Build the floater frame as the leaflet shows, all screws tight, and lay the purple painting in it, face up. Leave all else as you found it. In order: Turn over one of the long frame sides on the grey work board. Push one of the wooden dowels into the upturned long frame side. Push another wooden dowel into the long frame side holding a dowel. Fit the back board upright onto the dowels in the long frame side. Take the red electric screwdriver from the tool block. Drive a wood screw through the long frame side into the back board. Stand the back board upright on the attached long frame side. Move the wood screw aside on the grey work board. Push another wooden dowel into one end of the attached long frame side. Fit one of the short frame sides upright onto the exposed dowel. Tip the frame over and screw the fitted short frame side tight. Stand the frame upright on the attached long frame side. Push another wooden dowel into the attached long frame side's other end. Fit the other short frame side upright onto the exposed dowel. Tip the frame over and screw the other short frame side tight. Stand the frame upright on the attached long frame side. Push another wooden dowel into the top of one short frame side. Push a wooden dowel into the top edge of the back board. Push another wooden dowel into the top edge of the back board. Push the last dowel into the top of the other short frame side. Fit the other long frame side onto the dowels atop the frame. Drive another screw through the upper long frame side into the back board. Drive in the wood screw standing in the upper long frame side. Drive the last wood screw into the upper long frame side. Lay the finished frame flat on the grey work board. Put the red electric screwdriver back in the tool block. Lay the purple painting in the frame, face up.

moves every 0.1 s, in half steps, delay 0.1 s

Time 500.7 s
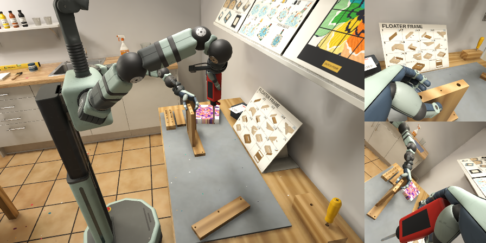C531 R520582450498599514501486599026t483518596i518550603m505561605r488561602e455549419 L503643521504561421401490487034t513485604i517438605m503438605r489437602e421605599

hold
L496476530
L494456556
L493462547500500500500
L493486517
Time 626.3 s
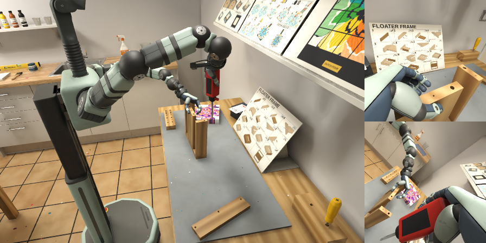C531 R520582459498599514495486599025t483518597i518551603m506561605r488561602e456549424 L506643512503561421401490488037t513488604i518439605m503438605r490438602e424603589

Lt500497500
Lt500496500
Lt500495500
Lt500495500
L496498502t500495500
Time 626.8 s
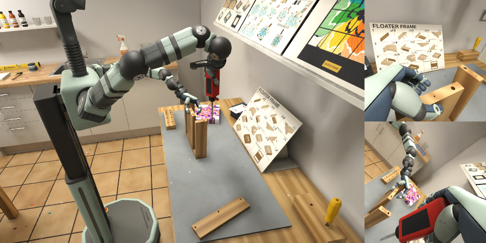C531 R520582459498599514495486599025t483518597i518551603m506561605r488561602e456549424 L506643512503561421401490488037t513488604i518438605m503437605r490437603e423603590

Lt500495500
hold
Lt499496500
hold
L496498502
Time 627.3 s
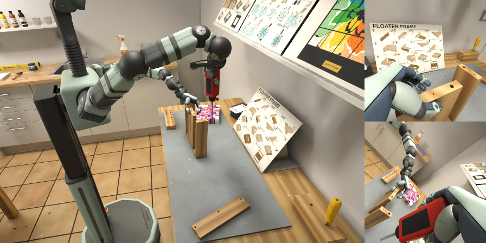C531 R520582459498599514495486599025t483518597i518551603m506561605r488561602e456549424 L506643512503561421401490488034t513484605i518438605m503437605r490437603e423603590

L496486518
L496470534e490492515
L495442541500500500500t500498499
L493418533t500499499
L494412519
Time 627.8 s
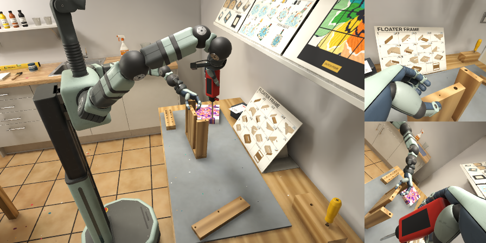C531 R520582459498599514495486599025t483518597i518551603m506561605r488561602e456549424 L506637517503561421401490488032t512482605i518438605m503437605r490437603e421600593

L496426505t500502500
L496454500
hold
Rt524546482r502490497
L497498504
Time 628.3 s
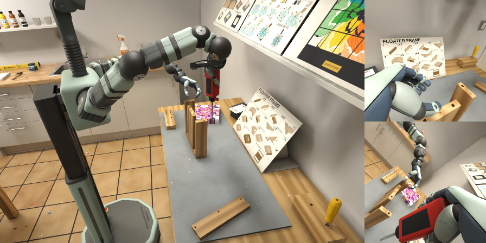C531 R520582459498599514495486599025t483518597i518551603m506561605r488561602e456549424 L505622519503561421401490488033t512483604i518438605m503437605r490437603e421591594

hold
B500500496
B500500483
B500500465
B500500449
